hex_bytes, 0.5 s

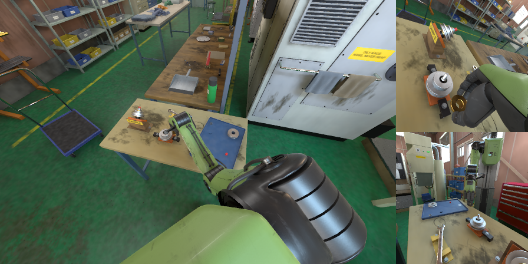R -133 635 471, 0 100 0, -47 0 88, 33, tips 15 24 124, 23 72 125, 7 71 126, -10 42 56. Base. Head -32 54. Camera 1614, 0 80 59, 100 0 0

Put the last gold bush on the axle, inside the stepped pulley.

A57B517F57F180067CD09800800800800800800800800800800800800800800800800800
